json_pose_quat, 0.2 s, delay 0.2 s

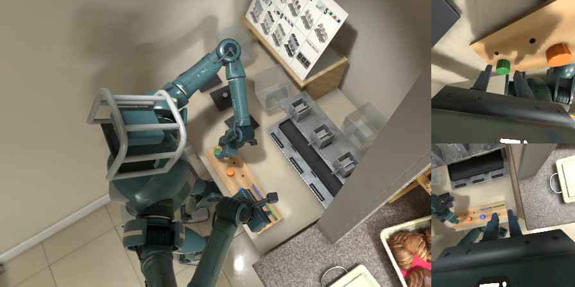R 378 -144 361, 41 23 -88, 50 -87 1, 20. L 225 190 51, -50 8 -86, -17 -98 1, 47. Base. Camera 342 -406 1392, -9 42 -90, 99 -1 -11
{"right": {"position": [0.378, -0.144, 0.361], "rotation": [0.057, -0.937, -0.253, -0.235], "gripper": 0.020}, "left": {"position": [0.225, 0.190, 0.051], "rotation": [0.020, -0.961, 0.085, 0.263], "gripper": 0.047}, "base": [0.000, 0.000, 0.000]}

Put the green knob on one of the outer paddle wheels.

{"left": {"position": [0.209, 0.192, 0.024], "rotation": [0.018, -0.961, 0.085, 0.263]}}
